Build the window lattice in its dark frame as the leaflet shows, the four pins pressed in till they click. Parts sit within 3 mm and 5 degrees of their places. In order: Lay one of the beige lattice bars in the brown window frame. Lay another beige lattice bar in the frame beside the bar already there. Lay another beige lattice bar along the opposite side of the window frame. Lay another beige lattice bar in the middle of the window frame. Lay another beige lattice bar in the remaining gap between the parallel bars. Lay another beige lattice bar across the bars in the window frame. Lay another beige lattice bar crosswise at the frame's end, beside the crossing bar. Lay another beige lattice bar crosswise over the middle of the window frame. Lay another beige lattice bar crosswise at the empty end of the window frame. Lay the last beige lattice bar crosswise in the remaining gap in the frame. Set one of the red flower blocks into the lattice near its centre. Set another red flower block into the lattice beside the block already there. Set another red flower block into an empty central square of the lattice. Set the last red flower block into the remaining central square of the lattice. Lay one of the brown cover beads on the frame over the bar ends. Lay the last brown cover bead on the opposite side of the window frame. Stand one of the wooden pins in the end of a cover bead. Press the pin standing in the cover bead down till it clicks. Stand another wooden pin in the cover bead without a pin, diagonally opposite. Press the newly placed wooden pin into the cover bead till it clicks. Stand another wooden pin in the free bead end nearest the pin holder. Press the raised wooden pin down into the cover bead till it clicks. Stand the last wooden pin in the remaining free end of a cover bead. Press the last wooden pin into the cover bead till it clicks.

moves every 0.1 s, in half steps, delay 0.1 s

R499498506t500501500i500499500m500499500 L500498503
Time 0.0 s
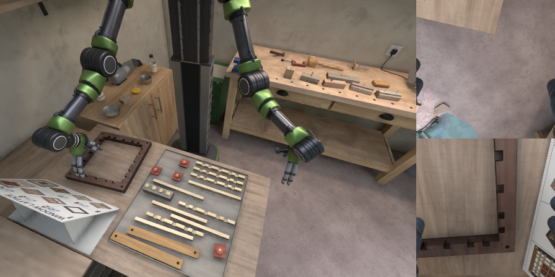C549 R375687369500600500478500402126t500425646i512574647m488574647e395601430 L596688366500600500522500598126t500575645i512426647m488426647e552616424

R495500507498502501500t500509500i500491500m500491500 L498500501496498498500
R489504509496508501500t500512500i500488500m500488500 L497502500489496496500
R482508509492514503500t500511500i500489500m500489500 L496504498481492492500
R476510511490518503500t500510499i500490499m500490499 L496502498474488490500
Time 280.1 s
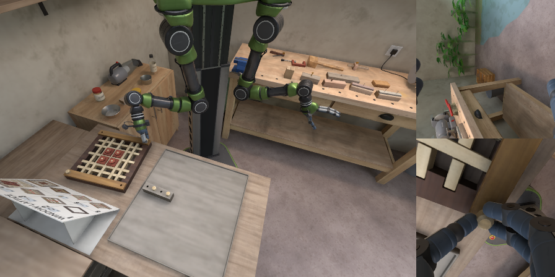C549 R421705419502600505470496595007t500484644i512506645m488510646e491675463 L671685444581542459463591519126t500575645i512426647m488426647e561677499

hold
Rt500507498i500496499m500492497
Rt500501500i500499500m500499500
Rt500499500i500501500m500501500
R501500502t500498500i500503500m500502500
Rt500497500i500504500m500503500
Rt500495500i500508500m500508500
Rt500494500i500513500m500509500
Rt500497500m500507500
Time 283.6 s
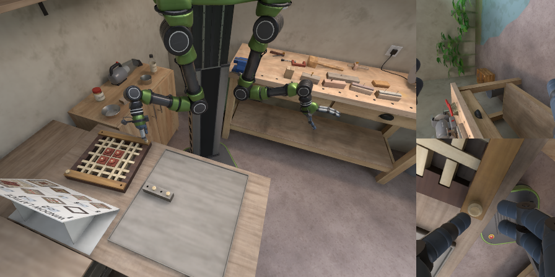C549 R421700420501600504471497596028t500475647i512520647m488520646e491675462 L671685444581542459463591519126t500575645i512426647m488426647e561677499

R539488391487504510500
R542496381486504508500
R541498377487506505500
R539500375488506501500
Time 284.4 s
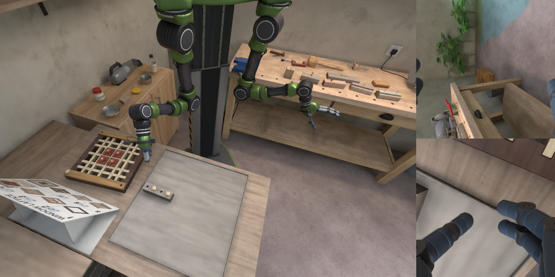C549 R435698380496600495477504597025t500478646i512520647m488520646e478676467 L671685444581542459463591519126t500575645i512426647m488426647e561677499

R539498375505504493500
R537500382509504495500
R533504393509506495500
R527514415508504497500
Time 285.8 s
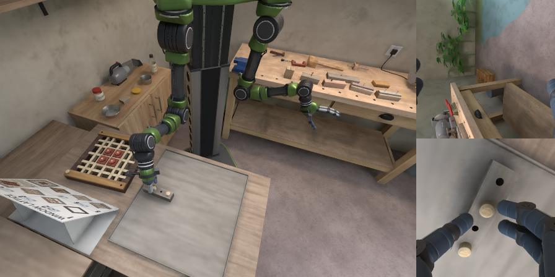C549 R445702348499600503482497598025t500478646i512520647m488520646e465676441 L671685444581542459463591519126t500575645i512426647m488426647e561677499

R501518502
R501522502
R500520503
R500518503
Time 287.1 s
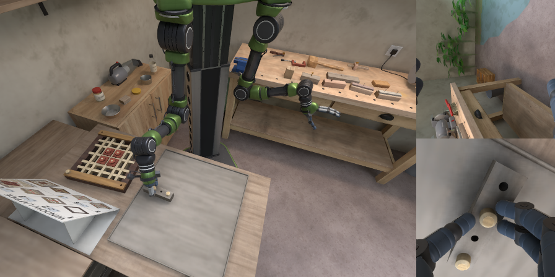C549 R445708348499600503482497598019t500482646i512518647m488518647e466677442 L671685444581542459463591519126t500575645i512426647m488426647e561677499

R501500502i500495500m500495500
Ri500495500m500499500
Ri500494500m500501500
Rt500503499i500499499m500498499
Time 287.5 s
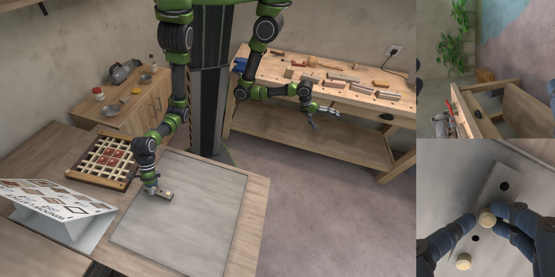C549 R445708348499600503482497598015t500481646i512513647m488514647e466677442 L671685444581542459463591519126t500575645i512426647m488426647e561677499

Rt500508498i500496498m500494498
Rt500513495i500493496m500490496
Rt500511496i500493497m500491497
hold
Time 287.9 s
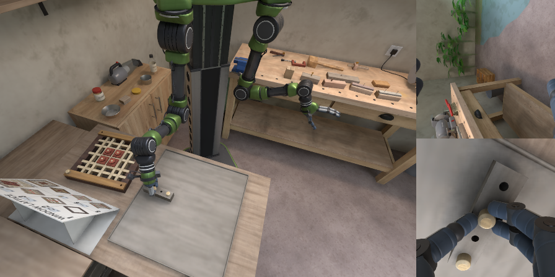C549 R446708348499600503482497598010t500485645i512510646m488512646e466677442 L671685444581542459463591519126t500575645i512426647m488426647e561677499

Ri500493497m500492497
Rt500508497m500491497
Rt500509497i500492497m500490497
hold
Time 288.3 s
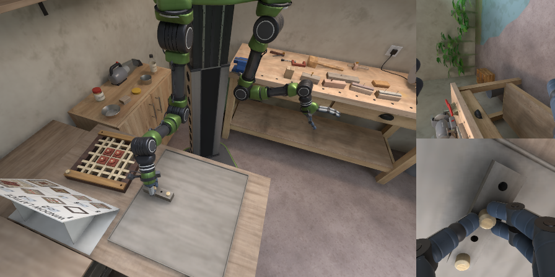C549 R446708348499600503482497598009t500486644i512510646m488512646e466677442 L671685444581542459463591519126t500575645i512426647m488426647e561677499

Rt500511496i500491497m500489496
hold
R500496503t500512495
R500486503i500491496m500489495
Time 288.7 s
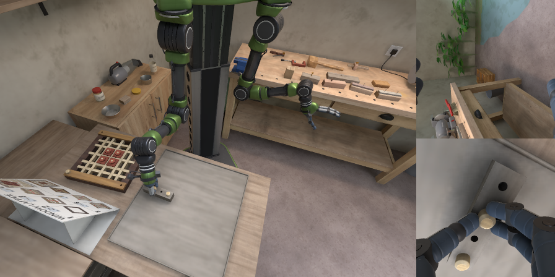C549 R446708348499600503482497598008t500486644i512509646m488512646e466677442 L671685444581542459463591519126t500575645i512426647m488426647e561677499

R498470501
R494450502
R485436504
R449446507500496500500
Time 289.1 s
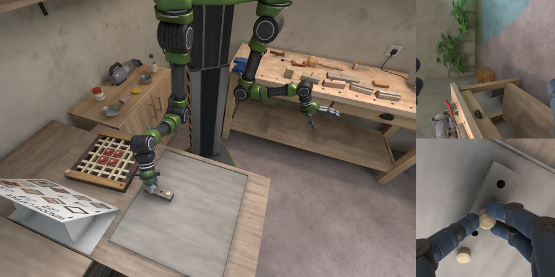C549 R445704348499600503482497598007t500486644i512509646m488512646e465677441 L671685444581542459463591519126t500575645i512426647m488426647e561677499

R412466511500492500500
R383486513500490500500
R374494515500490500500
R377498515500490500500
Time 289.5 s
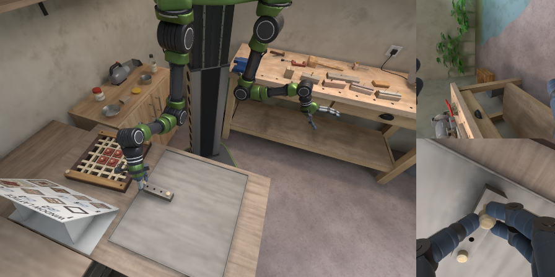C549 R433697349499600503478497598007t500486644i512509645m488512646e461675437 L671685444581542459463591519126t500575645i512426647m488426647e561677499

R386500516501490502500
R403504512501492502500
R425508511501494502500
R452512507500496500500
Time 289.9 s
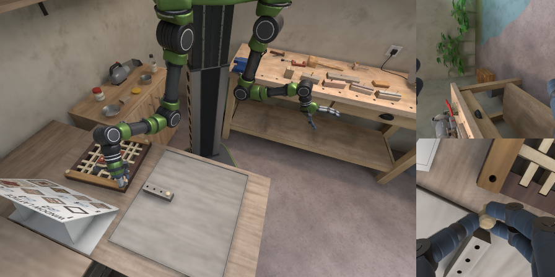C549 R413697351499600503472497596007t500486644i512509645m488512646e453673432 L671685444581542459463591519126t500575645i512426647m488426647e561677499

R475512504
R490510503
hold
hold
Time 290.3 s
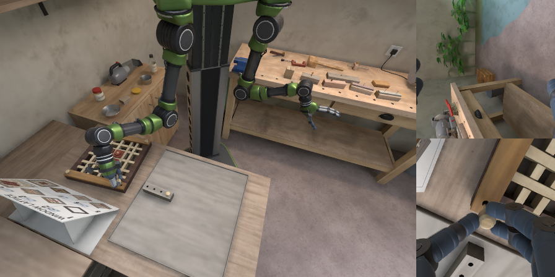C549 R406699351499600504471496596007t500486644i512509645m488512646e451673431 L671685444581542459463591519126t500575645i512426647m488426647e561677499

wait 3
R502498503
hold
Rt500511496i500492497m500488495
R501498502
hold
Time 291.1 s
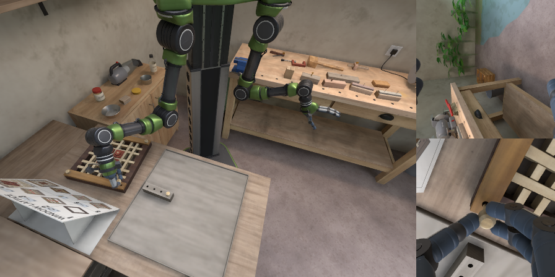C549 R406700352499600503471496596007t500486644i512509646m488512646e451673431 L671685444581542459463591519126t500575645i512426647m488426647e561677499

hold
R500498503499500498500
R498498504497500492500
R498502504495500491500
R498506504
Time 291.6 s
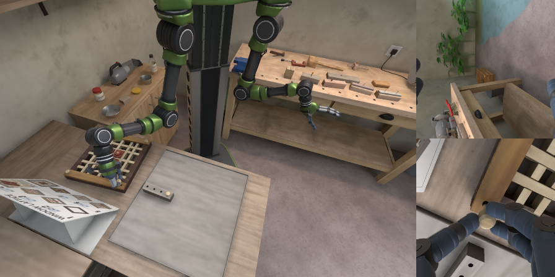C549 R406700352500600503471497596008t500486644i512509646m488512646e451673431 L671685444581542459463591519126t500575645i512426647m488426647e561677499

R500508503
R501510502
R501512502
R501512502
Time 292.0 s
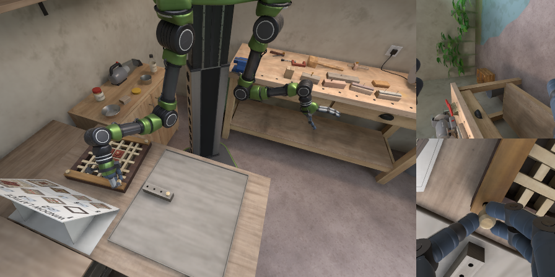C549 R406701352503600501471500596008t500486644i512509646m488512646e450673431 L671685444581542459463591519126t500575645i512426647m488426647e561677499

R500512503
R500510503
R500512503
R501512502
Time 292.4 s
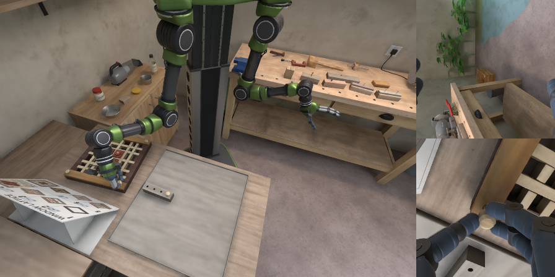C549 R406703352503600502471500596007t500486644i512509646m488512646e451673432 L671685444581542459463591519126t500575645i512426647m488426647e561677499

R501516502
R501518502
R500514503
R500510503
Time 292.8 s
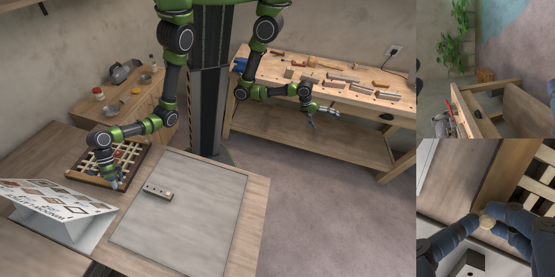C549 R406705351503600501471500596007t500486644i512509646m488511646e451673432 L671685444581542459463591519126t500575645i512426647m488426647e561677499

hold
R498500501
hold
R501500502
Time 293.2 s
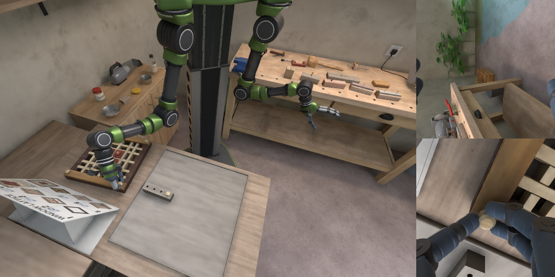C549 R406705352503600501471500596007t500486644i512508645m488511646e451673432 L671685444581542459463591519126t500575645i512426647m488426647e561677499

R501500502
hold
Ri500493497m500487494
Rt500510496m500488494
Rt500505499i500497499m500494498
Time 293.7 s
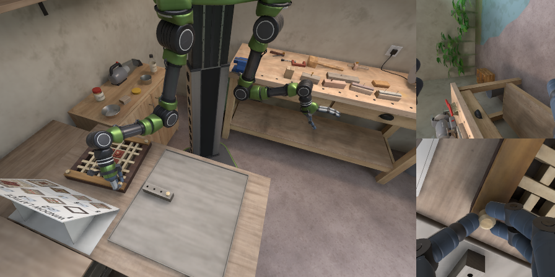C549 R406705351503600502471500596008t500485644i512509646m488512646e451673432 L671685444581542459463591519126t500575645i512426647m488426647e561677499

Rt500499500i500501500m500500501
Rt500498500i500502500m500502500
Rt500497500i500503500m500503500
Rt500496500i500504500m500504499
Rt500494500i500509500m500506500
Rt500496500i500510500m500506500
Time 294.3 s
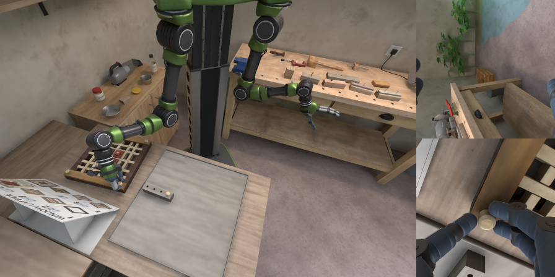C549 R406706351503600502471499596015t500482645i512513646m488515646e451673432 L671685444581542459463591519126t500575645i512426647m488426647e561677499

Rt500498501i500507501
R500494503
R500488503
R500480503
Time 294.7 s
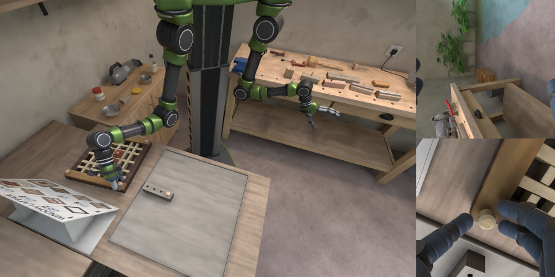C549 R406705351503600502471500596025t500478645i512521647m488520646e451673432 L671685444581542459463591519126t500575645i512426647m488426647e561677499

R501472502
R498472514
R493480533
R491494540
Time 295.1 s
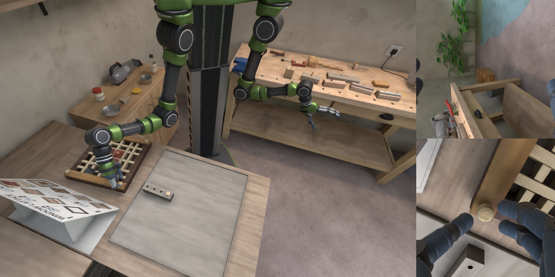C549 R406701352503600501471500596025t500479646i512521647m488521646e451673432 L671685444581542459463591519126t500575645i512426647m488426647e561677499

R492504529
R497514512
R501520504
R502526503
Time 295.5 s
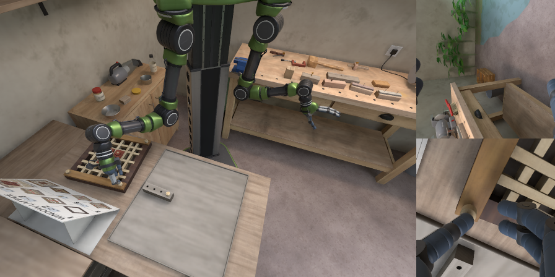C549 R404702357503600501471500596025t500479645i512521647m488521646e451674434 L671685444581542459463591519126t500575645i512426647m488426647e561677499

R502532503
R501532504t500498501
Rt500497501
hold
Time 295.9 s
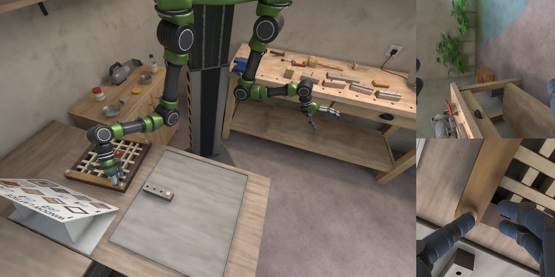C549 R405704356503600500471501596024t500480644i512521647m488521646e452674435 L671685444581542459463591519126t500575645i512426647m488426647e561677499

R501516504t500497502
Rt500497502
hold
R501504504t500496503
R501486504
R514470499504494499500
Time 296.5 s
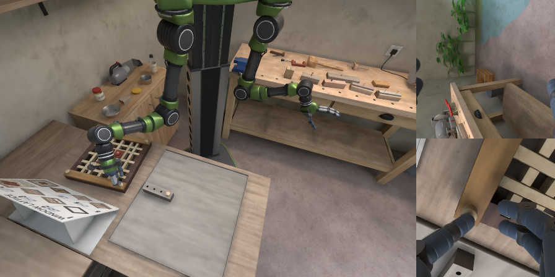C549 R405704357503600500471501596024t500479645i512521647m488521646e452674435 L671685444581542459463591519126t500575645i512426647m488426647e561677499

R534458491503484500500t500497501
R559462487501472502500t500501499
R579478484501464502500t500502498
R591490480501460502500
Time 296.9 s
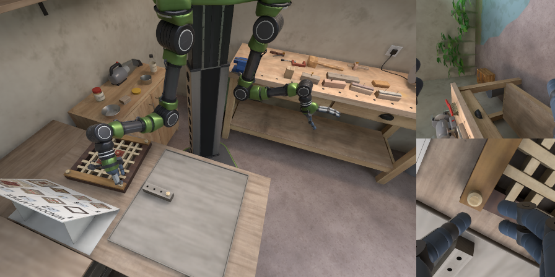C549 R409699355503600502463499593028t500476647i512521647m488521646e452674434 L671685443581542460463591519126t500575645i512426647m488426647e561677499

R594498477501458502500
R594498477500456500500
R595500479500456500500
R594498477498456501500
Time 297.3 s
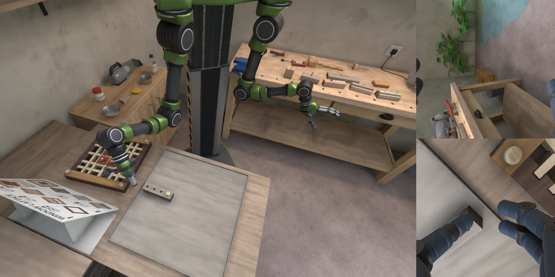C549 R425698352501600503441498581026t500478645i512521647m488521646e456674433 L671685444581542460463591519126t500575645i512426647m488426647e561677499

R594498477500456503500
R594498477498456501500
R595498479498456501500
R592500479498458501500
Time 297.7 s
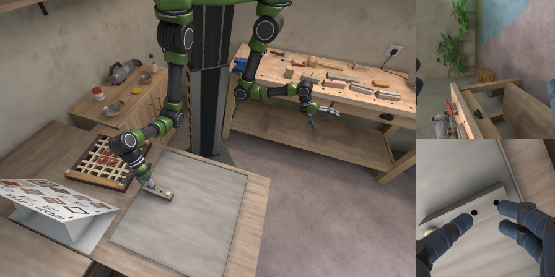C549 R442698347498600503422497563026t500478645i512521647m488521646e459674431 L671685444581542460463591519126t500575645i512426647m488426647e561677499

R588500479500460500500
R575506482500466500500
R563516486500472500500
R542522492498480501500
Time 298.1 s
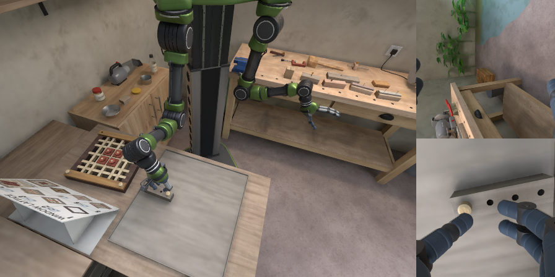C549 R457698343497600502409496542026t500478645i512521647m488521646e462673428 L671685444581542459463591519126t500575645i512426647m488426647e561677499

R525522496
R510516500
hold
hold
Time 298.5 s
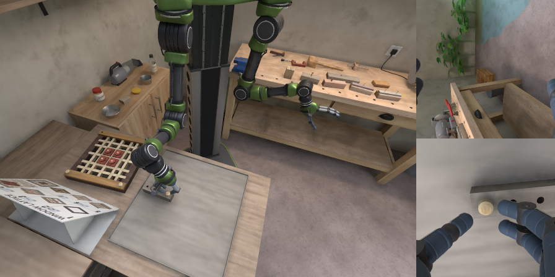C549 R463702342496600501406496534026t500478645i512521647m488521646e464673428 L671685444581542459463591519126t500575645i512426647m488426647e561677499

hold
hold
R498506501
R500512500
R500518500
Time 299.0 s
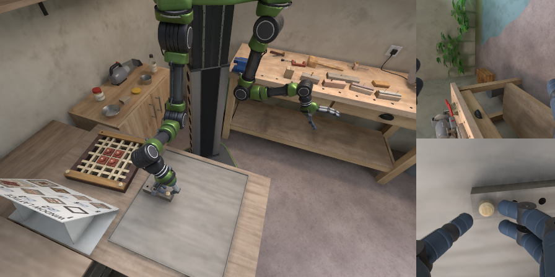C549 R463703342496600501406496534026t500478645i512521647m488521646e464674428 L671685444581542459463591519126t500575645i512426647m488426647e561677499

R500522503
R500520503
R500518503
hold
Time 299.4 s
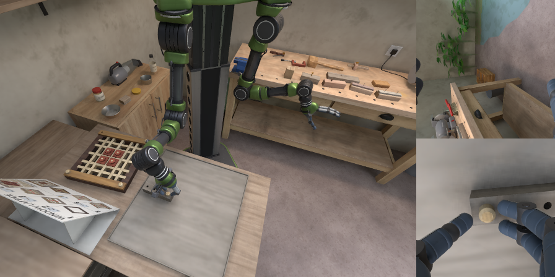C549 R463706342496600501406496534026t500478645i512521647m488521646e464674429 L671685444581542459463591519126t500575645i512426647m488426647e561677499

R501506502
R500502500
hold
hold
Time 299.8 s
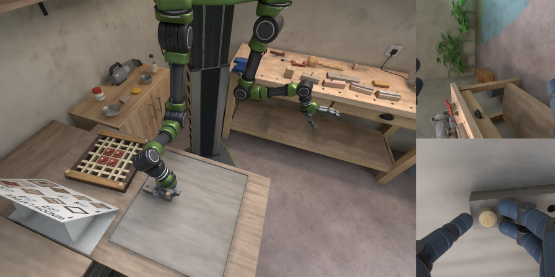C549 R463708342496600501406496534026t500478645i512521647m488521646e464674429 L671685444581542459463591519126t500575645i512426647m488426647e561677499

hold
Rt500504500i500496500m500497500
Ri500495500m500496500
Rt500504500i500495500
Rt500504500i500495500m500496500
Rt500504500i500495500m500496500
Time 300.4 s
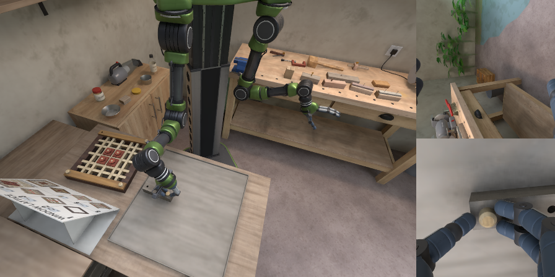C549 R463708342496600501406496534019t500482645i512517647m488518646e464674429 L671685444581542459463591519126t500575645i512426647m488426647e561677499

Rt500504500i500495500m500496500
R500500503t500504500i500495500m500496500
Rt500499500i500494500m500496500
R500500503t500503499i500497499m500498500
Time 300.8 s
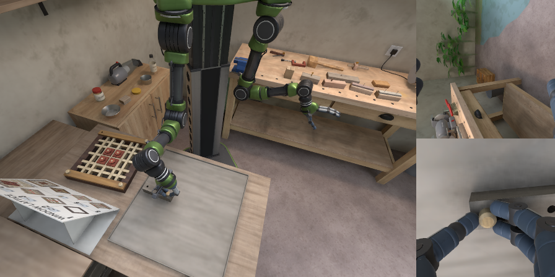C549 R463708342496600501406496534012t500485646i512513647m488514646e464674429 L671685444581542459463591519126t500575645i512426647m488426647e561677499

R500500503502500499500t500509496i500494497m500495498
Rt500515493i500491495m500492496
Rt500513494i500492496
Rt500512495
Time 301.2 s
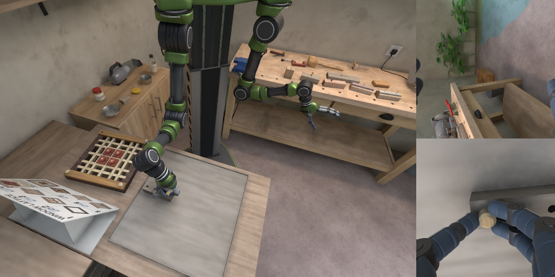C549 R463708342497600501406496534009t500486645i512511646m488513646e464674429 L671685444581542459463591519126t500575645i512426647m488426647e561677499

Ri500491497m500492497
hold
hold
hold
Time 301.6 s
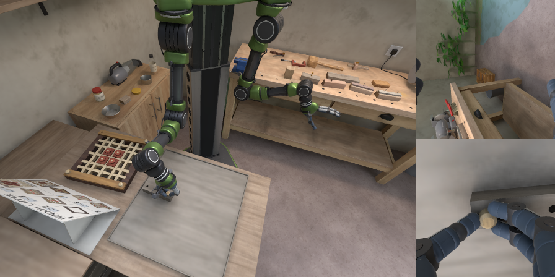C549 R463708342497600502406496534008t500487644i512511646m488513646e464674429 L671685444581542459463591519126t500575645i512426647m488426647e561677499

R500486503
R498470501
R492448499497498502500
R479436496494496505500
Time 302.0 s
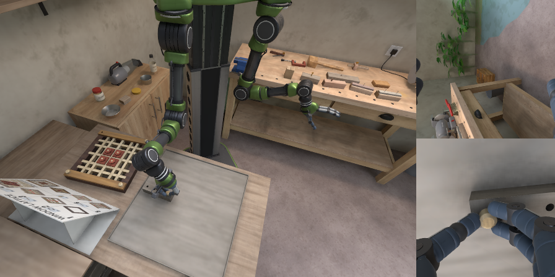C549 R463706342497600502406496534008t500487644i512511646m488513646e464674428 L671685444581542459463591519126t500575645i512426647m488426647e561677499

R449448489488490514500
R415470483483484524500
R393490480479478532500
R384496482479474534500
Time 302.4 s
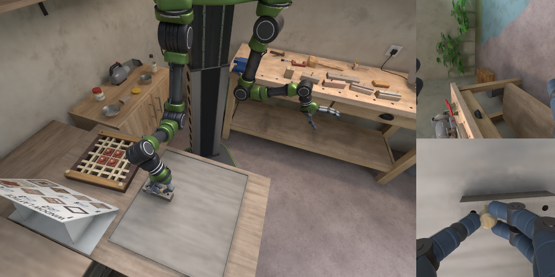C549 R455698340490599495405492529008t500487644i512511646m488513646e462673426 L671685444581542459463591519126t500575645i512426647m488426647e561677499

R383498487482472535500i500491496m500490496
R384498492482472535500t500513495i500490496m500489496
R387500495484472535500
R388500499487470535500
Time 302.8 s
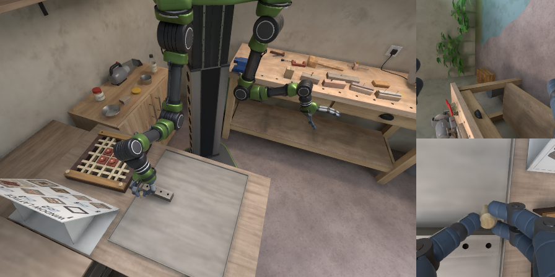C549 R434697336472594480404475516008t500487644i512511646m488513646e459673426 L671685444581542459463591519126t500575645i512426647m488426647e560677499

R391500504491470537500t500512495
R392498508493468536500
R396500513496468536500
R398500519497466535500
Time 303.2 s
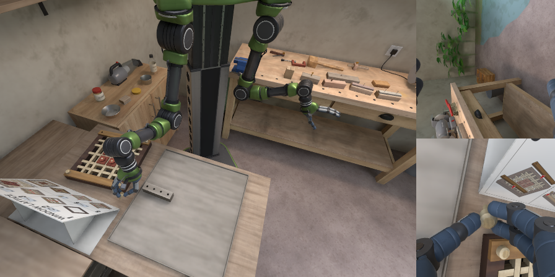C549 R415697336458585467410456501008t500487644i512511646m488513646e456673427 L671685444581542459463591519126t500575645i512426647m488426647e561677499

R402500524501466534500
R405500528504466535500
R409498530507466532500
R413498535509464531500
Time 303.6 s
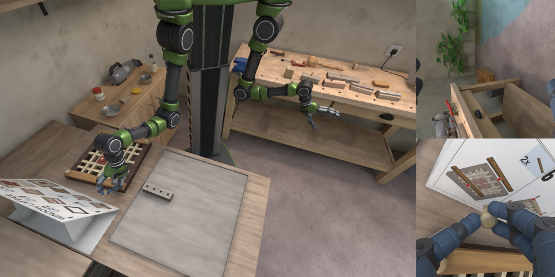C549 R397697339450575457422439484008t500487644i512511646m488513646e454673429 L671685444581542459463591519126t500575645i512426647m488426647e561677499

R417498540512464529500
R420500547515464529500
R425500551518464526500
R429498555520464525500
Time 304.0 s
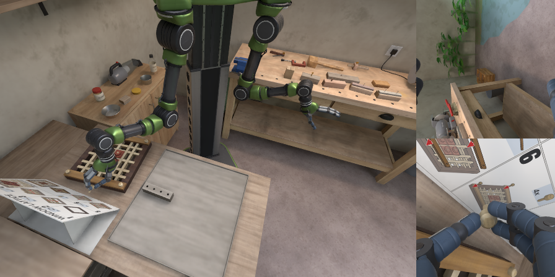C549 R382697345447569450440428464008t500487644i512511646m488513646e451673431 L671685444581542459463591519126t500575645i512426647m488426647e561677499

R433498560522464521500
R437496565523464520500
R441496571526464517500
R445496576528464516500
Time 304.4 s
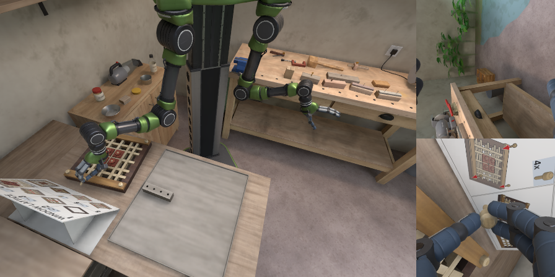C549 R369697354450568447460427444008t500487644i512511646m488513646e448673433 L671685444581542459463591519126t500575645i512426647m488426647e561677499

R449496581530466512500
R454498584532466508500
R459496590532466505500
R464498594534466504500m500488495
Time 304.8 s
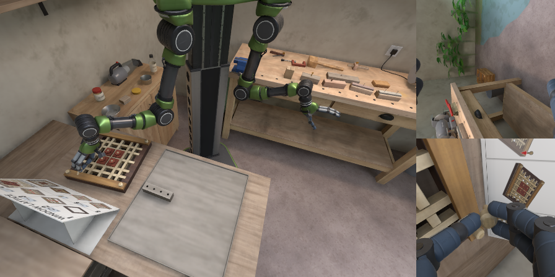C549 R360697368455573449480436426008t500487644i512511646m488513646e445672435 L671685444581542459463591519126t500575645i512426647m488426647e561677499

R468496599534468501500
R473498602536468497500
R480496607536470494500
R483498612537470492500
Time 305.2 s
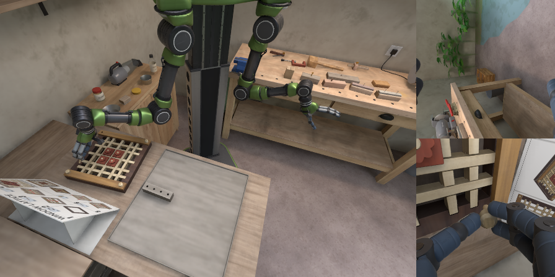C549 R354697384464583456497452412008t500487644i512511646m488513646e442672437 L671685444581542459463591519126t500575645i512426647m488426647e561677499

R488496614537472489500
R492496616537472486500
R498496618536474482500
R504498619535474480500
